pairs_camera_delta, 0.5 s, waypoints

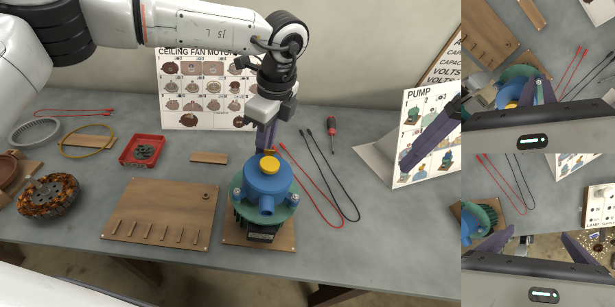R 374 37 346, 0 67 74, 93 28 -25, 128. L 81 -6 511, 0 67 74, 61 -59 53, 18. Base. Head 15 48. Camera 560, 0 -67 -74

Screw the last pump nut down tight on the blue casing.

R: position x=+0 y=+0 z=+0 | L: position x=+1 y=-1 z=+1 rotation rx=-0.1 ry=+3.9 rz=+4.3 grip=-18 | base forward=+0 left=+0 turn_left=+0.0 | head pan=+0.1 tilt=-0.1
